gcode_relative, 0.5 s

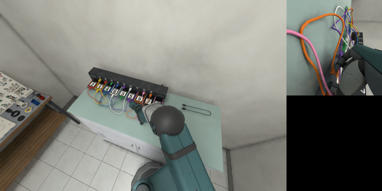R 159 652 20, 58 46 -67, -60 80 3, 1, tips 17 35 107, 19 58 108, 7 45 63. Base. Head 60 55. Camera -25 235 784, 29 50 -82, 87 -50 0

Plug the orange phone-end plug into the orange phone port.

G91 G1 X3.4 Y-2.2 Z-0.6 A0.2 B0.3 C-0.4 S0.0
